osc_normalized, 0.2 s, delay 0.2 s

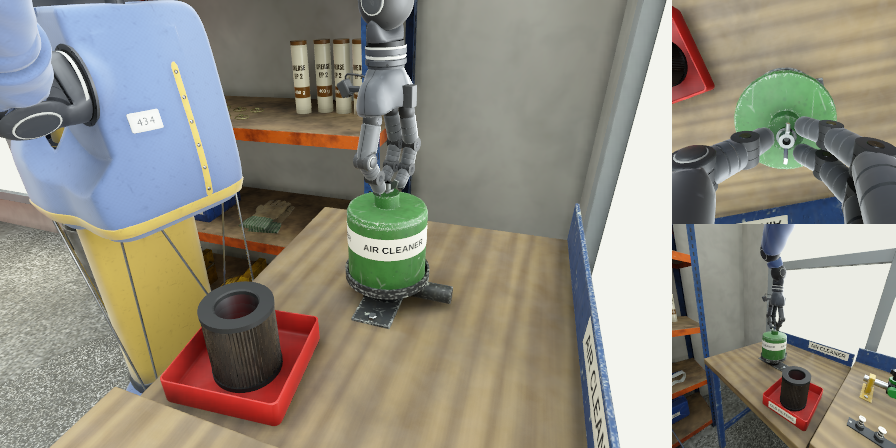R 681 68 234, 1 0 -100, 0 100 0, 20, tips 0 -22 176, 15 20 178, -15 21 179. Base. Camera 1050 -496 505, -58 67 -46, 77 63 -5

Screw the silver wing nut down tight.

[-0.001, 0.110, 0.084, 0.000, 0.000, 0.000, 0.48, 0.000, -0.031, 0.000, 0.000, 0.031, 0.000, 0.000, 0.037, -0.003, 0.000, 0.000, 0.000]
